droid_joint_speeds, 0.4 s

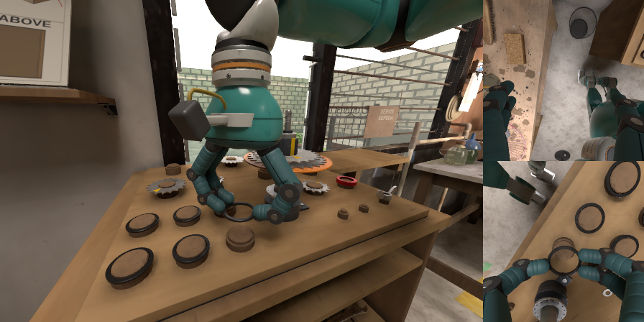R joints 104 67 -77 138 89 -82 63, 340 -138 57, -1 1 -100, 85 52 0, 34, tips 0 -26 129, 12 25 130, -12 25 130. L joints 59 137 -7 111 -39 102 -64, 301 367 361, 0 0 -100, 0 -100 0, 126, tips 0 75 145, 12 -74 147, -12 -74 147. Torso joints 404. Base. Head -30 16. Camera 180 -47 179, 83 -48 -27, -50 -87 0

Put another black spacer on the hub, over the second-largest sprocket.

[0.22, 0.11, 0.16, -0.02, 0.38, -0.09, -0.09, 0.76, 0.000, 0.000, 0.000, 0.000, 0.000, 0.000, 0.000, 0.000, 0.000, -0.01, 0.00, 0.00, 0.00, 0.00, 0.00, 0.00, 0.00, 0.000, 0.000, 0.000, 0.000, 0.000, 0.000, 0.000, 0.000, 0.000, 0.001, 0.000, 0.000, 0.000, 0.00, 0.00]
